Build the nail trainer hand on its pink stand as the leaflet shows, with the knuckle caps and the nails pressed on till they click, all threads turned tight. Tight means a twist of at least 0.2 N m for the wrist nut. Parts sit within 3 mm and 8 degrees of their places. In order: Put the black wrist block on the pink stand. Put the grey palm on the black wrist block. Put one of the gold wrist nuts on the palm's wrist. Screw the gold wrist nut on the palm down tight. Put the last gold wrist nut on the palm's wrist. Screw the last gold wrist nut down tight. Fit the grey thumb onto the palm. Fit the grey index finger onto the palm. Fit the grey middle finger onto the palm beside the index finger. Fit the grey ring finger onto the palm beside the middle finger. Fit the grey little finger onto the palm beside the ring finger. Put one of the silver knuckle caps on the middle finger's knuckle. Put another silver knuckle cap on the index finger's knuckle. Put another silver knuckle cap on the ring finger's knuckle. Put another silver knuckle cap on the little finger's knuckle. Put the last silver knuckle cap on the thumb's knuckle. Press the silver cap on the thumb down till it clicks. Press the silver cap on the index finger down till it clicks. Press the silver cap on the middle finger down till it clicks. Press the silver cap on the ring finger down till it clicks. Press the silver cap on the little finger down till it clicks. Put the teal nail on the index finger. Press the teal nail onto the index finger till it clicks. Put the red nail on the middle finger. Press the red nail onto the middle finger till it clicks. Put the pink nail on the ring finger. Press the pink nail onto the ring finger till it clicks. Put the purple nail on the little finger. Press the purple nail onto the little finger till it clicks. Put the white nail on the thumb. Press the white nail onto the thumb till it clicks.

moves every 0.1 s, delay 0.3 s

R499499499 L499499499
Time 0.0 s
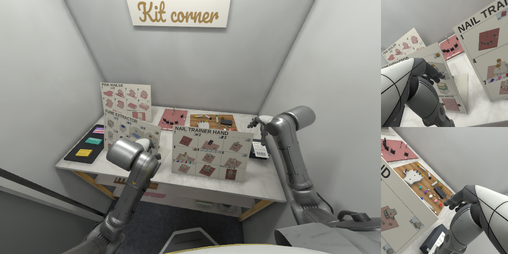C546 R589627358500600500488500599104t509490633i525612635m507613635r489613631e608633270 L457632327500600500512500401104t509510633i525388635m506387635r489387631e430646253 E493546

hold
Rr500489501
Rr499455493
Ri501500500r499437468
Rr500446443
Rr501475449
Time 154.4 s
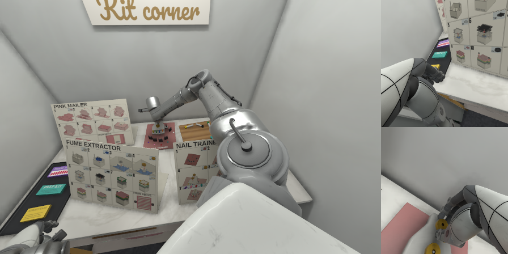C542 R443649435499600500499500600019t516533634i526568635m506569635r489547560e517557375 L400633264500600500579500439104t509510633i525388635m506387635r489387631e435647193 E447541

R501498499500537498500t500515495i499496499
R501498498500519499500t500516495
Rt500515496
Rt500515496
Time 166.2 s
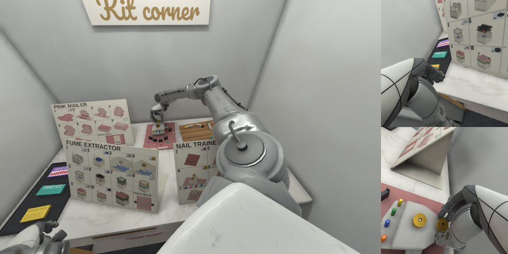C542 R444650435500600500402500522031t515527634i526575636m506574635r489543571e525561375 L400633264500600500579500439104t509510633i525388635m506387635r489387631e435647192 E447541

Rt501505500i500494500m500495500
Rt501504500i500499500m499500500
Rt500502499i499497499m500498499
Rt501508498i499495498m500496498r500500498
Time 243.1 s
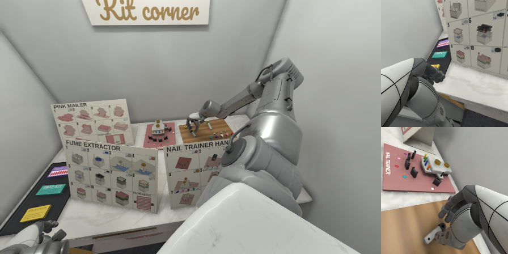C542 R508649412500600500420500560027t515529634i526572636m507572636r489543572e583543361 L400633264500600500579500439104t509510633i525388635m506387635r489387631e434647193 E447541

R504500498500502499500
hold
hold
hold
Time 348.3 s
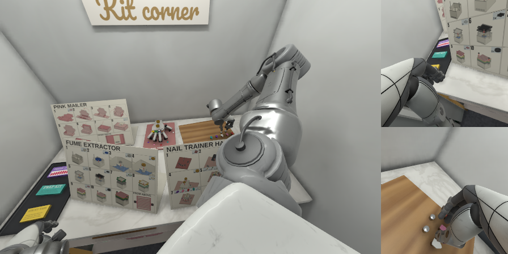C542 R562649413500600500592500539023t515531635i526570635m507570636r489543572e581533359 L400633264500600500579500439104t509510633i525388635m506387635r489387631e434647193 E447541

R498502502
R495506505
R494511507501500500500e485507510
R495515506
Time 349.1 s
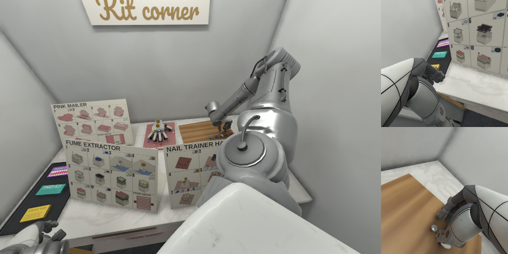C542 R560654416500600500592500539023t515531635i526570635m507570636r489543572e576536363 L400633264500600500579500439104t509510633i525388635m506387635r489387631e434647193 E447541

R500503499
R500500499
hold
hold
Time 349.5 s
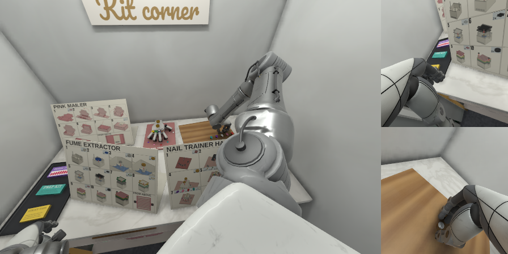C542 R560660416500600500592500539023t515531635i526570635m507570636r489543572e573539365 L400633264500600500579500439104t509510633i525388635m506387635r489387631e434647193 E447541

Rt501505500i500497500m500496500
Rt501506500i500495500m500495500
Rt501506500i500495500m500494500
Rt501506500i500495500m500494500
Rt501506500i500495500m500494500
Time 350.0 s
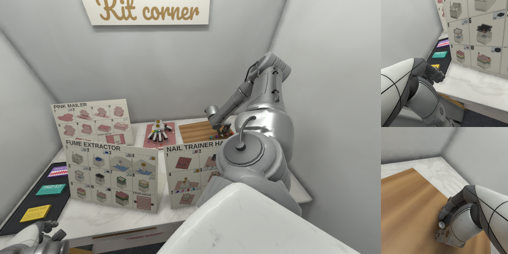C542 R560660417500600501592500539020t515532635i526569635m507568636r489543572e573540366 L400633264500600500579500439104t509510633i525388635m506387635r489387631e434647193 E447541

Rt501506500i500495500m500494500
Rt501503499i500498500m500499499
Rt501508497i499498499m500497498r500500499
Rt501513495i499496498m499496497r500500497
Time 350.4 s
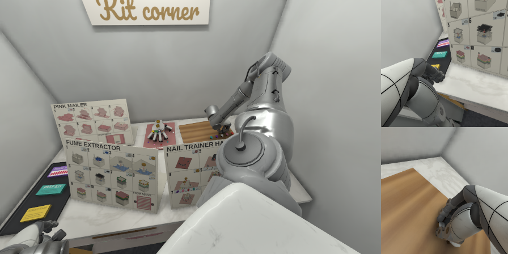C542 R560660417500600501592500539009t516537635i526563636m507561636r489543572e573539366 L400633264500600500579500439104t509510633i525388635m506387635r489387631e434647193 E447541

Rt502516495i499494497m499494497
R500495498t501514495i499493497r500500497
R500488498t501513496r500500497
R498476499500498500500t501512496i498492497r500500497
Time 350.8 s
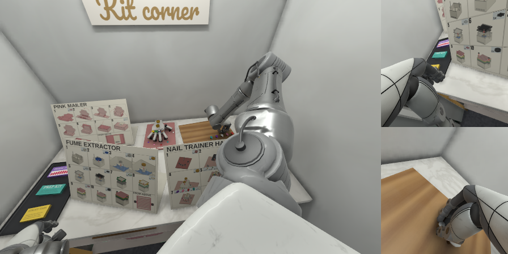C542 R560660417500600501592500539006t517539634i526563636m507560635r489543570e573539365 L400633264500600500579500439104t509510633i525388635m506387635r489387631e434647193 E447541

R495465499500495500500t501511496r500500497
R486460498500490500500t500512496r500501497
R472461497500485500500t500512496r500501497
R460469496500482500500t500512496r500501497
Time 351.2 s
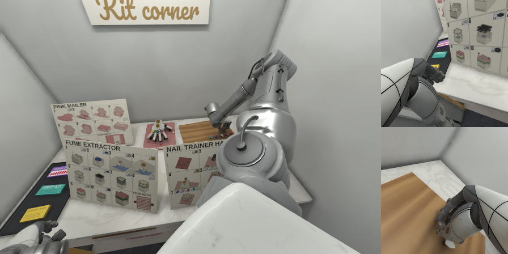C542 R559653416500600501591500541005t517540634i526563635m506560635r489543566e575537363 L400633264500600500579500439104t509510633i525388635m506387635r489387631e434647193 E447541

R451480497500480500500t500512496r500501497
R446489497500480500500t500512496
R445495496500480500500t500512496r500501499
R446497496500481500500t500512496r500502499e478505513
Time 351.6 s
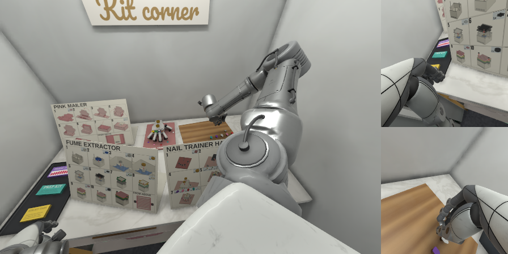C542 R546639416500600501580499560005t517540634i526563635m506560635r489544562e581531360 L400633264500600500579500439104t509510633i525388635m506387635r489387631e434647193 E447541

R446498496500481500500t500512496e477504513
R446498496500481501500t500512496e475506513
R446499495500481501500t500512496
R446499496500480501500t500512496
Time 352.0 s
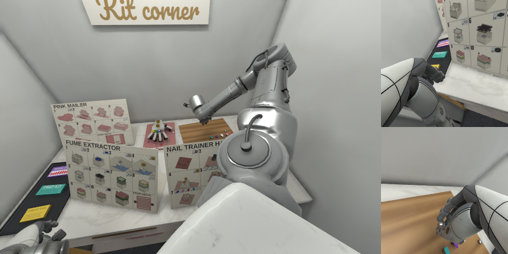C542 R524637415501600501560499580005t517540634i526563635m506560635r489546560e574533363 L400633264500600500579500439104t509510633i525388635m506387635r489387631e434647193 E447541

R446499496500480500500t500512496
R446498496500481500500t499512496i498491497
R446498496500481501500t499511496e471505509
R446498496501481501500t499511496e471504508
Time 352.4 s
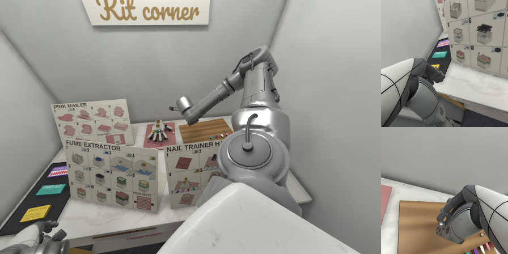C542 R501638414500600500535500594005t517540634i526563635m506560635r489547560e564536369 L400633264500600500579500439104t509510633i525388635m506387635r489387631e435647193 E447541

R446498496501480501500t499512496e469505507
R446499496500480501500t499512496
R447501496500481501500t499512497m500496499
R449504496500482501500t499512497
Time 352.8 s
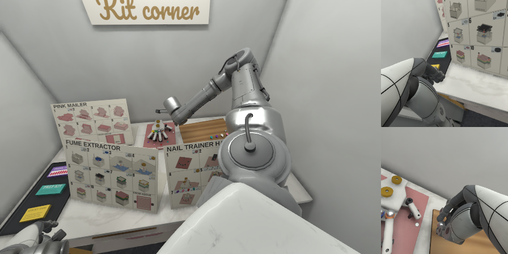C542 R478637413501600500508500600005t517540634i526562635m506559635r489547560e552538373 L400633264500600500579500439104t509510633i525388635m506387635r489387631e435647193 E447541

R453508496500483500500t499512496
R464511497501485501500t499513495
R478513498501489501500t499513496
R490511498500494501500t499512496
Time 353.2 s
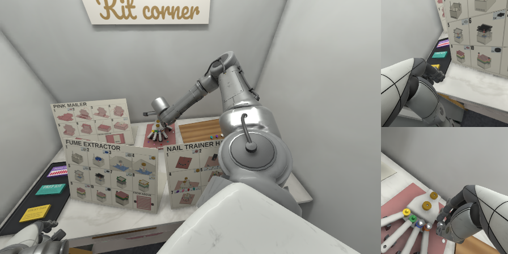C542 R456639412501600500480500598005t517539635i526562635m506559635r489547560e539541375 L400632264500600500579500439104t509510633i525388635m506387635r489387631e434647193 E447541

R498505498500498501500t499512496
Rt499512496
Rt499512496
R500499499t499512496
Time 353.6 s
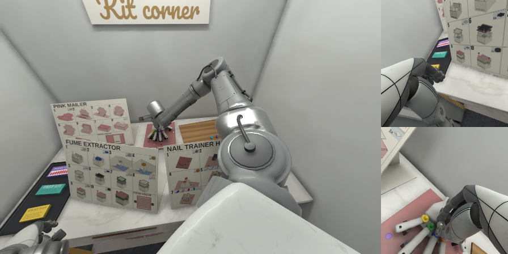C542 R447644411501600500467500594005t517540634i526562635m506559635r489547560e531546376 L401632264500600500579500439104t509510633i525388635m506387635r489387631e435647193 E447541

R497501498t498512496
R492503496500502500500t498512496
R491505496500503500500t498512496e485504500
R495505497t498512496
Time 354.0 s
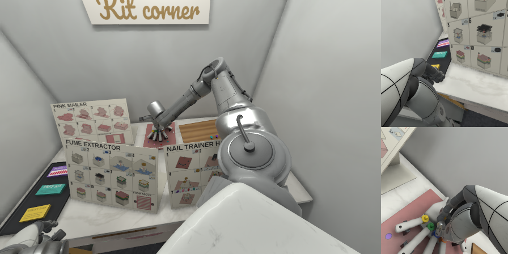C542 R447644411500600500467500594005t517540634i526562635m506559635r489547560e531546376 L400632264500600500579500439104t509510633i525388635m506387635r489387631e435647193 E447541

R499505498t498512496
R501505498t498512496
R501504499t498512496
R500504499t498512496
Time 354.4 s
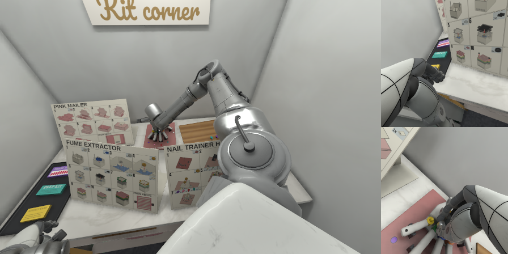C542 R444647410500600500469500595005t517540634i526562635m506559635r489547560e528548376 L401633264500600500579500439104t509510633i525388635m506387635r489387631e435647193 E447541

R500503498t498512496
Rt498512496
Rt498512496
R500499499t498512496
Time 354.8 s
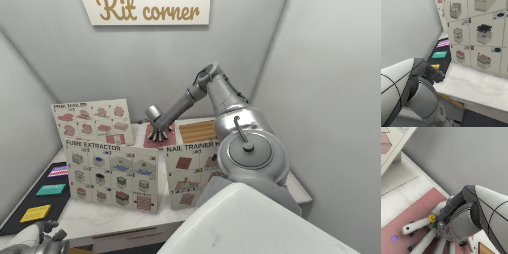C542 R444650410500600500469500595005t517540634i526562635m506559635r489547560e527550376 L400633264500600500579500439104t509510633i525388635m506387635r489387631e435647193 E447541

Rt497512496
Rt499506498i499496499m500498499
Rt500501500i500500501m500499500
Rt500499500i500501500m500501500
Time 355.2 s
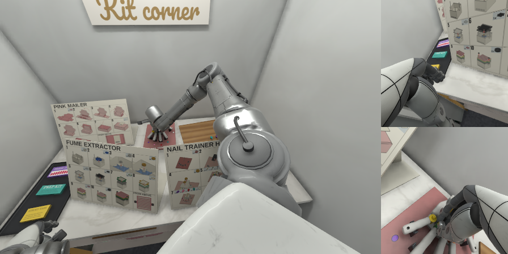C542 R444650410500600500469500595005t517540634i526562635m506559635r489547560e527550376 L400633264500600500579500439104t509510633i525388635m506387635r489387631e435647193 E447541

Rm500501500
Rt500499500i500501499m500502500
Ri500501500
Rt499496500i500505500m500506500
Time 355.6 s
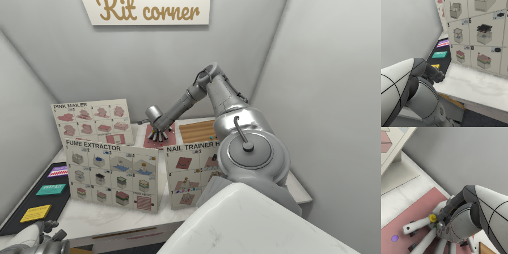C542 R444650410500600500469500595008t516538635i526563636m506560635r489547560e527550376 L400633264500600500579500439104t509510633i525388635m506387635r489387631e435647193 E447541

Rt499494499i500507500m500510499r500498505
Rt499495500i499505500m500508500r500497507
Rt500498500i499501500m500503500r500498508
Rr500499506
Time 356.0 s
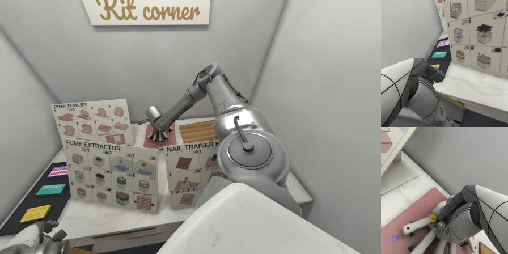C542 R444650410500600500469500595014t516535635i526567635m506564635r489547560e527550376 L400633264500600500579500439104t509510633i525388635m506387635r489387631e435647193 E447541

Ri500499500m501499500
R501494499r500500502
R501486498r500500501
R507478499500502500500t500499500i500501500m500501500
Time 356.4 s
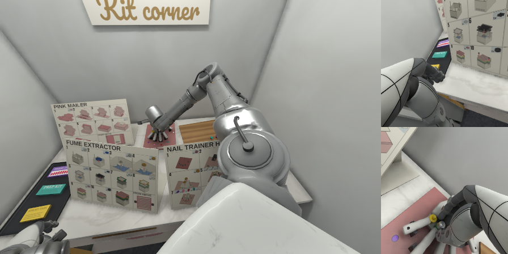C542 R444650410500600500469500595021t515532634i525569635m506569635r489544569e527550376 L400633264500600500579500439104t509510633i525388635m506387635r489387631e435647193 E447541

R518473500500507500500
R532476500500511500500r500500501e522483499
R544483500500514500500e527485498
R551490501500516500500e529489497
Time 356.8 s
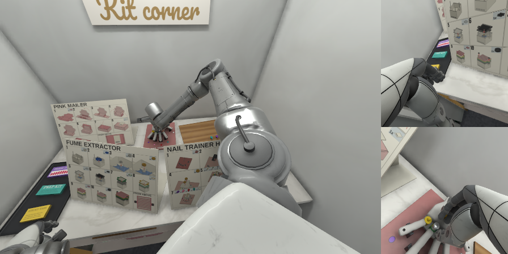C542 R446644410500600500471500596021t515532634i526570635m507569635r489544571e529547376 L401633264500600500579500439104t509510633i525388635m506387635r489387631e435647193 E447541

R554495501499518500500e532491495
R554497502499518500500e531492494
R554499502500517499500e528495494
R555499502500517499500e529493493
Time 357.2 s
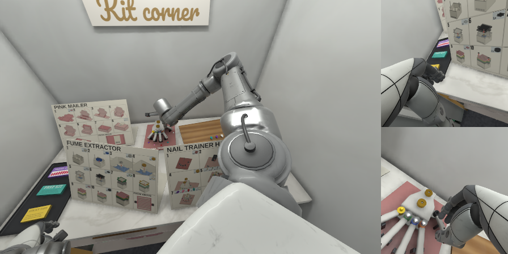C542 R465638411499600501492499600022t515531634i525570635m507570635r489544572e541542375 L400634264500600500579500439104t509510633i525388635m506387635r489387631e435647192 E447541

R555500501500518499500
R554500501499518499500
R554499501499517499500
R554499502500517499500
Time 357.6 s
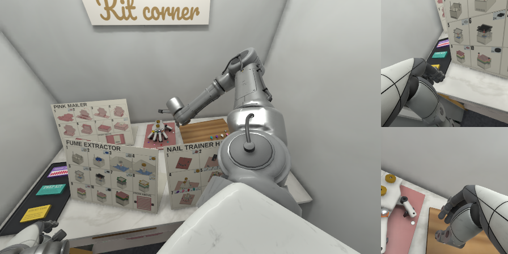C542 R487637413499600501517500598022t515531634i525570635m507570635r489544572e555538372 L400633264500600500579500439104t509510633i525388635m506387635r489387631e435647193 E447541

R554499501500517499500
R553499501500517500500
R554499501500518500500
R554498502500518499500
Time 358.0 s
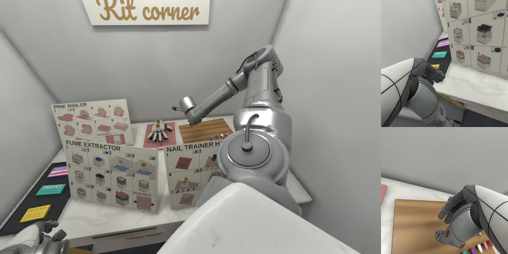C542 R510638414500600500542500591022t515531634i525570635m507570635r489544572e567535367 L400633264500600500579500439104t509510633i525388635m506387635r489387631e435647193 E447541

R553498502500517499500
R553499502500517499500
R554500501500517500500
R553502501500517500500
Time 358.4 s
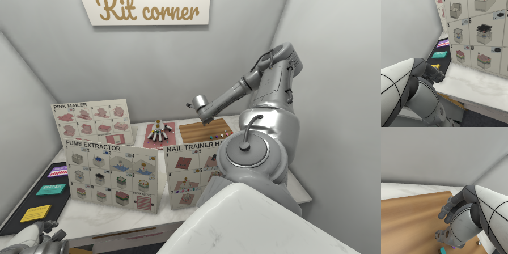C542 R532638415499600500563500577022t515531634i525570635m507570635r489544572e577532362 L400633264500600500579500439104t509510633i525388635m506387635r489387631e434647193 E447541

R553505501500517499500
R547511501500516499500
R540517501500515499500
R529520500500513500500
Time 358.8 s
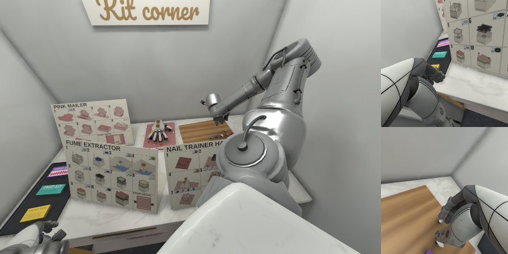C542 R555639416499600500580501559022t515531634i525570635m507570635r489544572e585529356 L400633264500600500579500439104t509510633i525388635m506387635r489387631e434647193 E447541

R516519500500509500500
R506513499501505499500
hold
R500500498
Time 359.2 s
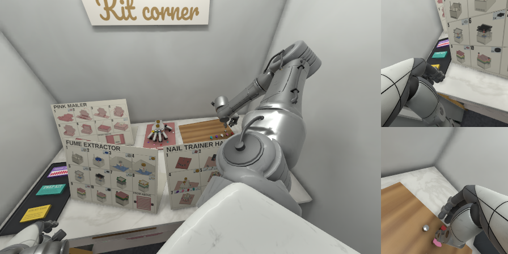C542 R570646416499600500591501542022t515531634i526570635m507570635r489544572e585530356 L400633264500600500579500439104t509510633i525388635m506387635r489387631e434647193 E447541

R500499498500500500500
hold
hold
R498502502
